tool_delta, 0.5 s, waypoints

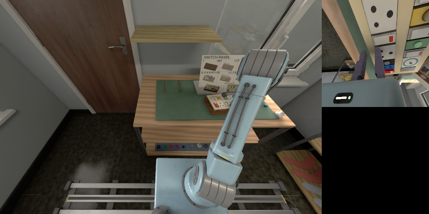R 487 554 481, -1 100 -1, -13 1 99, 20. Base. Camera 636, 0 77 64, 100 0 0

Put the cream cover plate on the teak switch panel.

R500505490500499500531 B500500500
